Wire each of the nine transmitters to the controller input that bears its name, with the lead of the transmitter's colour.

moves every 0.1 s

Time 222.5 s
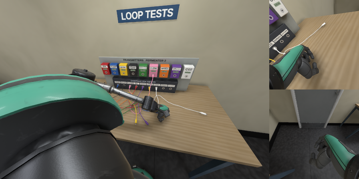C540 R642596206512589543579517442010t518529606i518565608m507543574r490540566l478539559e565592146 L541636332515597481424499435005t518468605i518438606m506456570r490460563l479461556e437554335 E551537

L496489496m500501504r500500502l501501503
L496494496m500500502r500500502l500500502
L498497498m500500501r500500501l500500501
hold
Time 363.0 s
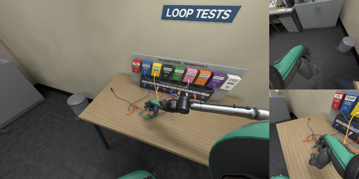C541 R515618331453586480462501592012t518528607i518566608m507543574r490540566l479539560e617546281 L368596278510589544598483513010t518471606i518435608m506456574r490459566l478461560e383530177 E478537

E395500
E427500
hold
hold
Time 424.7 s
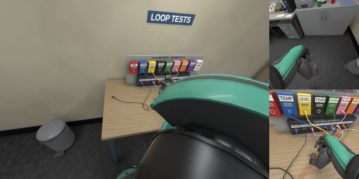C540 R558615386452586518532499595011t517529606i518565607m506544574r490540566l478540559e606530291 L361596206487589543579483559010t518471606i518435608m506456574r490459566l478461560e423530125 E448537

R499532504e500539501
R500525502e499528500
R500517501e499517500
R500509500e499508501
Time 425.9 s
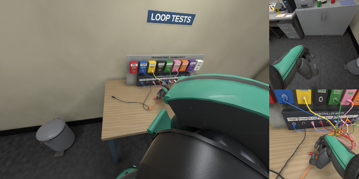C540 R557630389452586518534499594010t517530606i518565607m507544574r490540565l478540559e605544293 L361596206487589543579483559010t518471606i518435608m506456574r490459566l478461560e423530125 E448537

R499508504i500500501
R499512502t500499501e497515501
R500515501e497520497
R500516500e497522494
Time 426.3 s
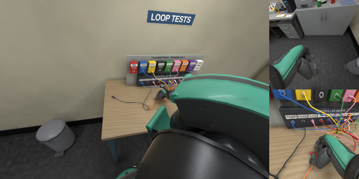C540 R557635390453586519535499594010t517529607i518565608m506544574r490540566l478540559e604551293 L361596206487589543579483559010t518471606i518435608m506456574r490459566l478461560e423530125 E448537

R500515500e497518495
R500511500e497513498
R500507500e498507499
Re499504500
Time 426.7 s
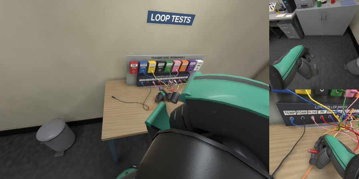C540 R557640390453586519535499594010t517529607i518565608m506544575r490540566l478540559e603557292 L361596206487589543579483559010t518471606i518435608m506456574r490459566l478461560e423530125 E448537

R500501500
hold
Rt500503500i500497500
Rt500505500i500495500
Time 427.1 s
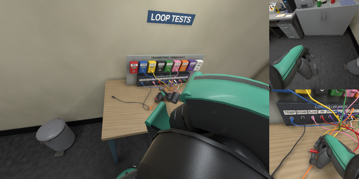C540 R557640390453586519535499594010t517530606i518565608m506544575r490540566l478540559e603556292 L361596206487589543579482559010t518471606i518435608m506456574r490459566l478461560e423530125 E448537

Ri500495500
Ri501495500
Rt500497500i501495500
Ri501495500
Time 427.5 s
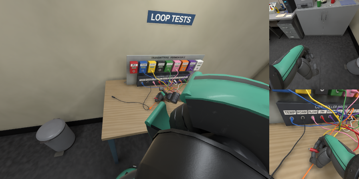C540 R557640390453586519535499594003t518533606i519558608m506543574r490540566l478540559e603556292 L361596206487589543579483559010t518471606i518435608m506456574r490459566l478461560e423530125 E448537

Rt500501499i500497498r500500499
Rt500511496i501492495m500500497r500500497l501500498
Rt502518492i503486491
Rt502518490i504485490m500500497r500500497l501500497
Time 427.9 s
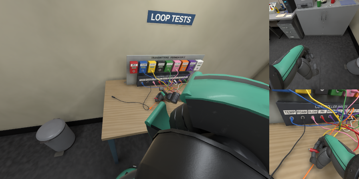C540 R557640390453586519535499594001t518534606i519556607m506544573r490540565l479540558e603556292 L361596206487589543579483559010t518471606i518435608m506456574r490459566l478461560e423530125 E448537

Rt501516492i503486492m500500497r500500497
Rt501515492m500500497r500500497l500500498
Rt501512494i503488494m500500497r500500497l500500498
Rt501514492i503486492m500500497r500500497l500501498
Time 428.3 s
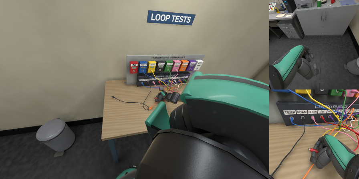C540 R557640390453586519535499594000t518534606i519556608m507544569r490540561l479540555e603556292 L361596206487589543579483559010t518471606i518435608m506456574r490459566l478461560e423530125 E448537

Rt501516491i503485490m500500497l500501498
R500500500t502518490i504483489m500500497r500501497l500501498
R500494500m500500497l500501498
R499486499t501516491i503484490m500500497l500501498
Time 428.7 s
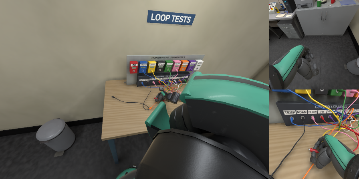C540 R557639390453586519535499594000t518535606i519556608m507544565r490541557l478541552e603556291 L361596206487589543579483559010t518471606i518435608m506456574r490459566l478461560e423530125 E448537

R494474497t501512494i502488493m500501498r500501499
R490467495t501509496i502491495m500501498r500501499
R487468494m500501499
R488474495t501511494i499490494r499502499
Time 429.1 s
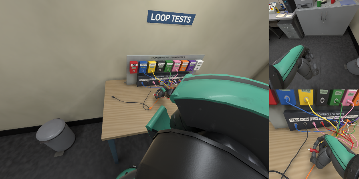C540 R553628388453586519535499594001t517534607i520556608m507545562r490541556l478542551e605549290 L361596206487589543579483559010t518471606i518435608m506456574r490459566l478461560e423530125 E448537

R492485497t502513493i501488493
Rt501509495i501491495
Ri502491495
hold
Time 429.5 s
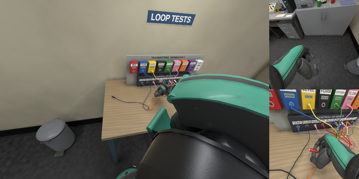C540 R551624387453586519535499594001t517534607i519556608m507545562r490543556l478542551e606547289 L361596206487589543579483559010t518471606i518435608m506456574r490459566l478461560e423530125 E448537

hold
hold
R493495498
R485490496
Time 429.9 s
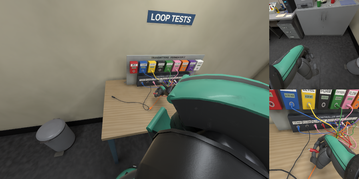C540 R550623387453586519535499594001t517534607i519556608m507545562r490543556l478542551e606547289 L361596206487589543579483559010t518471606i518435608m506456574r490459566l478461560e423530125 E448537

R476484494e499504500
R470481492e499506500
R466479492499501500500e497506506
R464479494498502500500i501490494
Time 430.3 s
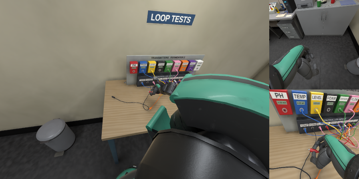C540 R539616384453586519536499593001t517534607i519556608m507545562r490543556l478542551e605549289 L361596206487589543579483559010t518471606i518435608m506456574r490459566l478461560e423530125 E448537

R463479496496505501500t500509496i501491495
R464480497494508501500
R464481499493511502500
R464481500492514503500t502511494i502489493e482503537
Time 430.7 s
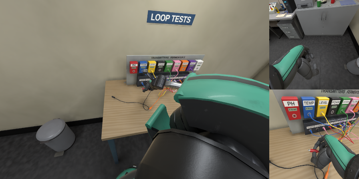C540 R524608383453586518546506589001t514534607i518556609m507545562r490543556l478542551e601550300 L361596206487589543579483559010t518471606i518435608m506456574r490459566l478461560e423530125 E448537

R466482502491515503500t504512493i503487491e478497541
R469484504491516503500t505514493i504485490e477486542
R472486506492517504500t506515492i504483489e476483539
R475487507493517504500t507517490i504482488
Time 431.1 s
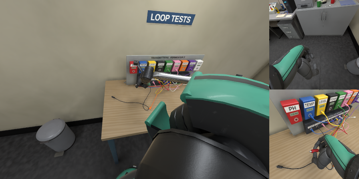C540 R511602385453586519564519574000t512535606i518556608m507545562r490543556l478542551e592546315 L361596206487589543579483559010t518471606i518435608m506456574r490459566l478461560e423530125 E448537

R478489507493517504500
R480489509494518504500t508517490
R483490511495519503500
R487491513496519503500
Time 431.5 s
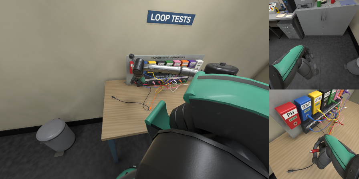C540 R504597389453585524579528554000t511536606i519556608m507545562r490543556l478542551e582541327 L361596206487589543579483559010t518471606i518435608m506456574r490459566l478461560e423530125 E448537

R490493515497519502500
R493494517497519502500
R497495520497520501500
R502497523498519501500
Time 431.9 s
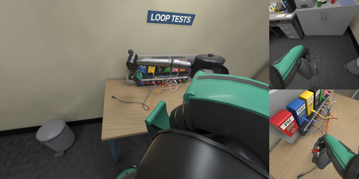C540 R502595395457585531589533533000t511536606i519556608m507545562r490543556l478542551e573536334 L361596206487589543579483559010t518471606i518435608m506456574r490459566l478461560e423530125 E448537

R506499524498516501500
R508500523499513501500
R509501519499508500500
R509502515
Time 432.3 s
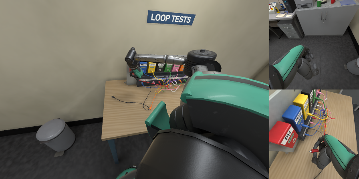C540 R505594405464585538593534513000t512535606i519555608m507545562r490543556l478542551e567534337 L361596206487589543579483559010t518471606i518435608m506456574r490459566l478461560e423530125 E448537

R505501508
R502500503t507516492i503484490
Rt507513493i503487491
Rt507515492i503485490
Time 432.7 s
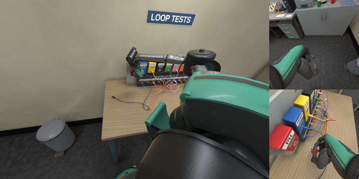C540 R507595408464586538593534511000t514535606i519556608m507545562r490543556l478542551e567534337 L361596206487589543579483559010t518471606i518435608m506456574r490459566l478461560e423530125 E448537

Rt506517491i504483489
Rt505518490i504483488
hold
hold
hold
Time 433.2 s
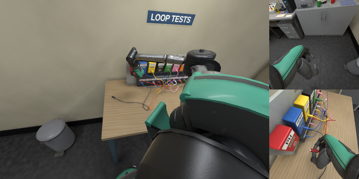C540 R507595408464586538593534511000t516535606i519556608m507545562r490543556l478542551e567534337 L361596206487589543579483559010t518471606i518435608m506456574r490459566l478461560e423530125 E448537

hold
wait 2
R499501508501504500500
R498502516502508500500
R497504522502509500500
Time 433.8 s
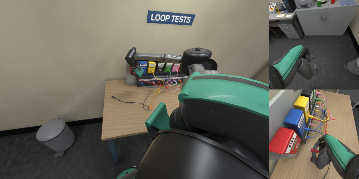C540 R506596412467585542594534505000t516535606i519556608m507545562r490543556l478542551e564533338 L361596206487589543579483559010t518471606i518435608m506456574r490459566l478461560e423530125 E448537

R497504524502508500500e476492510
R497503520501506500500
R498500514501504500500
R499500507501502500500
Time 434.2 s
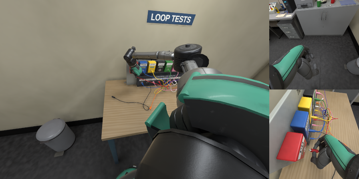C540 R506597420471584545594534499000t515535606i519556608m507545562r490543556l478542551e556531341 L361596206487589543579483559010t518471606i518435608m506456574r490459566l478461560e423530125 E448537

hold
hold
hold
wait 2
R498500501500502499500
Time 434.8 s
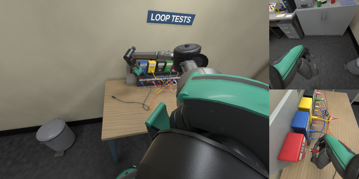C540 R506597420470584546594534499000t515535606i519556608m507545562r490543556l478542551e555531341 L361596206487589543579483559010t518471606i518435608m506456574r490459566l478461560e423530125 E448537

R497501503500504497500
R497501505
R498500505500502498500
R499499505
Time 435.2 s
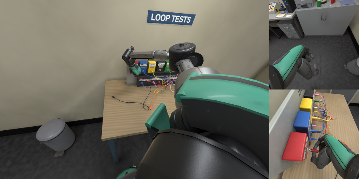C540 R505597422475585547595531495000t516535606i519556608m507545562r490543556l478542551e551530342 L361596206487589543579483559010t518471606i518435608m506456574r490459566l478461560e423530125 E448537

R499499505
R499500505
R498500505t504518490
hold
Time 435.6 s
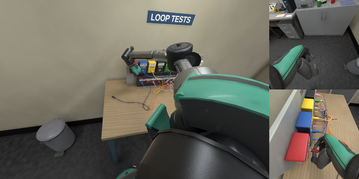C540 R505597424475585547595530495000t514535606i519556608m507545562r490543556l478542551e548530343 L361596206487589543579483559010t518471606i518435608m506456574r490459566l478461560e423530125 E448537

hold
hold
hold
hold
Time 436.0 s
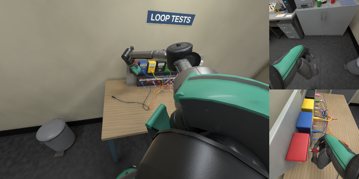C540 R505597424475585547595531495000t514536606i519556608m507545562r490543556l478542551e548530343 L361596206487589543579483559010t518471606i518435608m506456574r490459566l478461560e423530125 E448537

R500500498
R500500494
R501500492500500500500
R502500492
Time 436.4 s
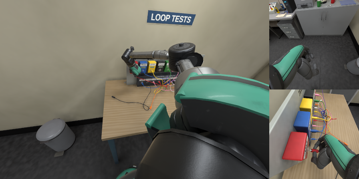C540 R505597422475584547595531495000t514535606i519556608m507545562r490543556l478542551e550530342 L361596206487589543579483559010t518471606i518435608m506456574r490459566l478461560e423530125 E448537

R501499495
R500499498
hold
hold
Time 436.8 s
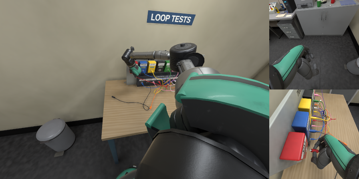C540 R505597421475584547595531495000t514535606i519556608m507545562r490543556l478542551e551530342 L361596206487589543579483559010t518471606i518435608m506456574r490459566l478461560e423530125 E448537

hold
hold
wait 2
R500498502500499500500
R500497505
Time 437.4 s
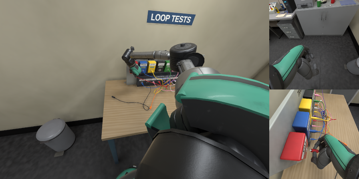C540 R505597422475584547595531496000t514535606i519556608m507545562r490543556l478542551e551530342 L361596206487589543579483559010t518471606i518435608m506456574r490459566l478461560e423530125 E448537

R499497507500499500500
R499498506
R498499506
R498499506t505517491i504482487
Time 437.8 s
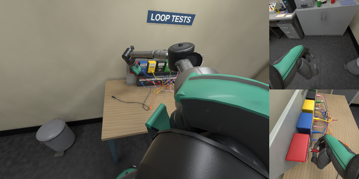C540 R505596424475585547595530497000t514536606i519556608m507545562r490543556l478542551e550530342 L361596206487589543579483559010t518471606i518435608m506456574r490459566l478461560e423530125 E448537

hold
hold
hold
hold
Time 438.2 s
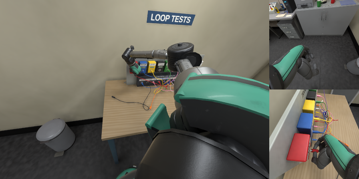C540 R505596424474584547595531497000t513536605i519556608m507545562r490543556l478542551e549530343 L361596206487589543579483559010t518471606i518435608m506456574r490459566l478461560e423530125 E448537

hold
R499500503501500500500
R500500505502500500500
R500500506502501500500
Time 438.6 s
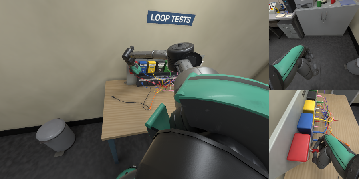C540 R505596425474583549595531498000t512536605i519555608m507545562r490543556l478542551e549530343 L361596206487589543579483559010t518471606i518435608m506456574r490459566l478461560e423530125 E448537

R499499506502501500500t508516493
R498499506
R498499506
R498499505
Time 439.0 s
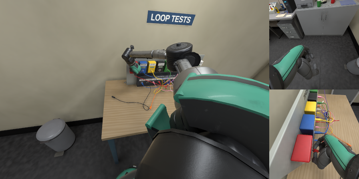C540 R505595427475583550595531497000t514539604i520550605m507545562r490543556l478542551e548530343 L361596206487589543579483559010t518471606i518435608m506456574r490459566l478461560e423530125 E448537

R497499504
R498499504t505512494i502489494
Rt505513492i503487492
Rt505514492
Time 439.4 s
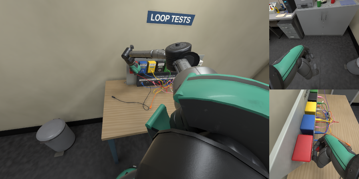C540 R504595427475583550595531497000t515541604i520551606m507545562r490543556l478542551e547530343 L361596206487589543579482559010t518471606i518435608m506456574r490459566l478461560e423530126 E448537

Ri503486491
Rt505514491
Rt505515491
Ri503485490
R499501501
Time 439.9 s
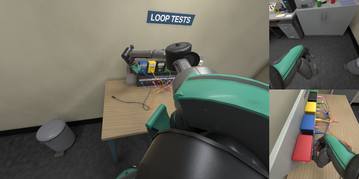C540 R504595427475583550595531497000t514541605i520551606m507545562r490543556l478542551e547530343 L361596206487589543579482559010t518471606i518435608m506456574r490459566l478461560e423530126 E448537

R500501497
R502503489
R504506478t505515491i503487491
R506509472t505510494i502491494
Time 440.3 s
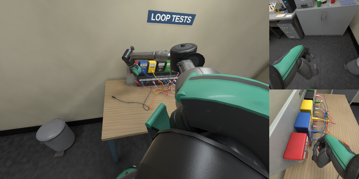C540 R505596422475583550595531497000t514541605i520550607m507545562r490543556l478542551e552531342 L361596206488589543579483559010t518471606i518435608m506456574r490459566l478461560e424530125 E448537

R506512473499498499500t505511494
R505516476499496498500t505513493i503489493
R503519478499494498500t505514491i503488491
R502522480499492498500t505516490i503486490
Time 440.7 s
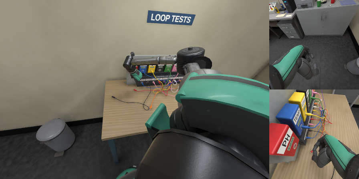C540 R507603412474584548596529502000t514541606i519550607m507545562r490543556l478542551e559533340 L361596206487589543579483559010t518471606i518435608m506456574r490459566l478461560e423530125 E448537

R502523482499491497500t505515490i503487490m500500501
R501525484499490496500t505513492i503488492m500500499r500501499l500500499
R499526486499489496500t504509495i502493495m500501498r500501498l500501498
R498524488499489496500t504504497i501497497r500501498
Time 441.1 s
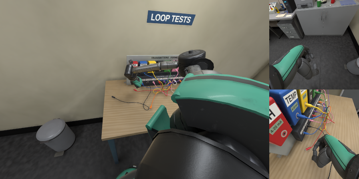C540 R507615404472586543596523517000t514541606i519550607m507546561r490544554l478542549e562535339 L361596206487589543579483559010t518471606i518435608m506456574r490459566l478461560e423530125 E448537

R498515493499493498500t503500499i500501499e501508499
Ri501500499m500499503r500499502l501499502e502506499
R501500500500500500500m500498505r500498504l501498504
Rm500498505r500498505l501498504
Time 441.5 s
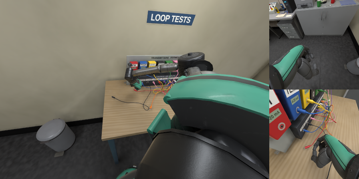C540 R507618403471587541595522521000t516540605i520551607m507544564r490542557l478541552e562538339 L361596206487589543579483559010t518471606i518435608m506456574r490459566l478461560e423530125 E448537

Rm500499504l501499503
Rt501500500i500501500
R500500500t501496501i499505501m500500504r500500502l500500502
Rt501490501i499511502m500500506r500499505l500500503
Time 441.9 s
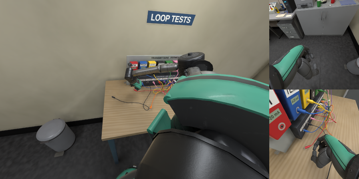C540 R507618403471587541595522521000t517538606i520554607m507544569r490541560l478540555e562538339 L361596206487589543579483559010t518471606i518435608m506456574r490459566l478461560e423530125 E448537

Rt501489502i498513501m500500506r500500504l500499503
Rm500500504r500501503l500500503
Rt500497500r500500502l500500502
R500499500500499500500
